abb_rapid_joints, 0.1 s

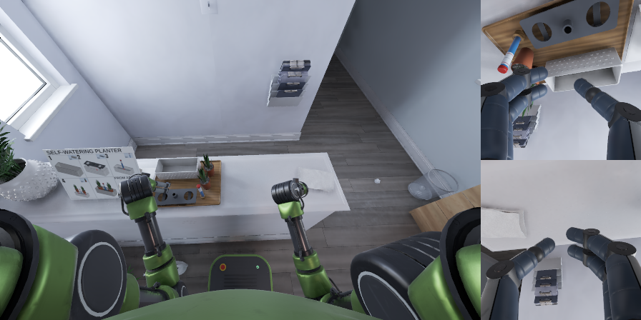R joints -14 -17 126 -46 -91 -73, 446 -227 170, 50 0 -87, 0 100 0, 13, tips 0 -16 145, 12 15 146, -12 15 146. L joints 21 -15 136 -16 -78 -125, 431 347 230, 40 -14 -91, 34 94 0, 31, tips 0 25 145, 12 -23 146, -12 -23 146. Torso joints 816. Base. Head 0 56. Camera 103 0 910, 56 0 -83, 0 -100 0
T_ROB_R: MoveAbsJ [-14.4,-17.0,125.9,-45.9,-91.0,-72.9], vmax, fine, tool0;
T_ROB_R: g_MoveTo 13.4;
T_ROB_R: Set_thumb [0.0,-15.7,145.5];
T_ROB_R: Set_index [11.5,14.8,146.2];
T_ROB_R: Set_middle [-11.5,14.8,146.2];
T_ROB_L: MoveAbsJ [21.1,-14.6,136.1,-16.3,-78.0,-124.7], vmax, fine, tool0;
T_ROB_L: g_MoveTo 30.9;
T_ROB_L: Set_thumb [0.0,24.5,145.4];
T_ROB_L: Set_index [11.5,-23.5,146.1];
T_ROB_L: Set_middle [-11.5,-23.5,146.1];
Set_torso [816.3];
Set_base [0.0,0.0,0.0];
Set_head [-0.2,56.0];

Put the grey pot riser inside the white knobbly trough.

T_ROB_R: g_MoveTo 13.9;
T_ROB_R: Set_thumb [0.0,-16.5,145.7];
T_ROB_R: Set_index [11.5,15.1,146.4];
T_ROB_R: Set_middle [-11.5,15.2,146.4];
T_ROB_L: MoveAbsJ [21.0,-14.4,135.8,-16.4,-78.1,-124.7], vmax, fine, tool0;
T_ROB_L: g_MoveTo 31.3;
T_ROB_L: Set_thumb [0.0,24.8,145.5];
T_ROB_L: Set_index [11.5,-23.8,146.2];
T_ROB_L: Set_middle [-11.5,-23.8,146.2];
Set_base [0.2,0.2,0.0];
